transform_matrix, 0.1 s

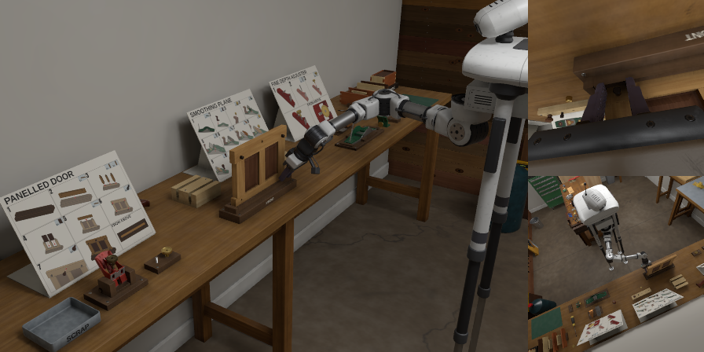R 825 227 62, 57 -2 -82, 2 100 -1, 31. Base. Camera -194 1904 931, 51 -76 -41, -83 -55 0
matrix: -0.823 0.022 0.568 0.825 0.012 1.000 -0.021 0.227 -0.569 -0.010 -0.823 0.062; gripper: 0.031
base: 0.000 0.000 0.000

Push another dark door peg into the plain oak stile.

matrix: -0.822 0.021 0.568 0.825 0.012 1.000 -0.020 0.227 -0.569 -0.010 -0.823 0.062; gripper: 0.032
